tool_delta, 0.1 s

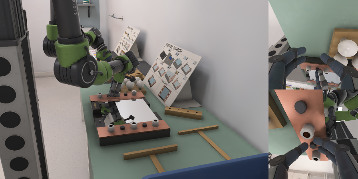R -105 443 1057, -36 92 13, 14 19 -97, 15, tips 0 -20 145, 12 8 145, -12 17 147. L -171 406 1229, -4 91 -42, 99 10 14, 33, tips 0 25 145, 12 -24 147, -12 -24 146. Base. Camera 505, 1 37 93, 100 -3 0

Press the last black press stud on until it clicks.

R498499496500500500506t500500501i500510501m500501500 L500500500500500500499t500500500i500499500m500500500 B500500500
